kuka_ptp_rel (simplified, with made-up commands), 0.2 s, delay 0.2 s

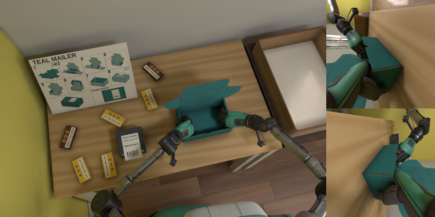R joints 71 55 -79 92 109 -32 -101, 600 -153 837, 68 12 -73, -18 98 -1, 4, tips 15 43 123, 21 62 124, 4 63 124, -13 63 121, -27 65 109. L joints 42 37 -49 110 33 -53 -41, 559 66 846, 67 17 -72, -17 98 7, 10, tips 15 -33 124, 21 -58 125, 4 -58 124, -12 -57 121, -27 -57 109. Torso joints 227. Base. Camera 134 163 2121, 37 -1 -93, -3 -100 0

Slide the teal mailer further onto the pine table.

R: GRIP(0.0)
R: SET_index({index_x 0.2, index_y -1.0, index_z -0.2})
R: SET_ring({ring_x 0.7, ring_y -0.9, ring_z -0.5})
L: GRIP(27.7)
L: SET_thumb({thumb_x 0.1, thumb_y 2.8, thumb_z 0.3})
L: SET_index({index_x 0.1, index_y -2.0, index_z 0.0})
L: SET_middle({middle_x 0.0, middle_y -1.8, middle_z 0.5})
L: SET_ring({ring_x 0.0, ring_y -2.1, ring_z 0.0})
L: SET_little({little_x 0.0, little_y -4.4, little_z 0.0})
